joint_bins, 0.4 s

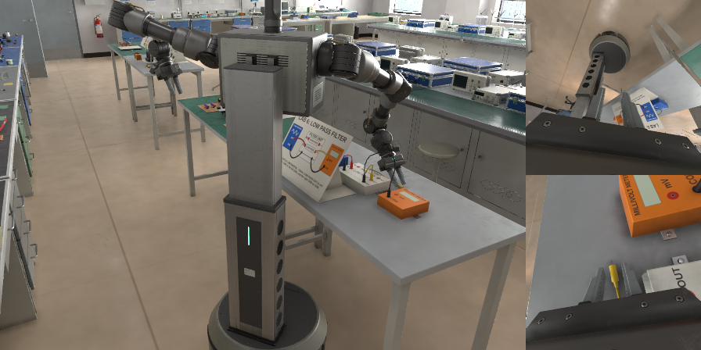R joints 69 25 -137 69 -75 0 91, 365 -470 25, -42 -53 -73, -79 62 0, 30. L joints 43 119 -58 122 -70 38 -4, 178 531 372, -11 -43 -90, 97 -26 1, 30. Torso joints 915. Base. Camera -1416 -629 838, 83 38 -42, 41 -91 -1

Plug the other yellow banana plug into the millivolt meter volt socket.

124 126 127 122 130 129 125 0 128 128 128 128 128 128 128 69 128 128 128 128
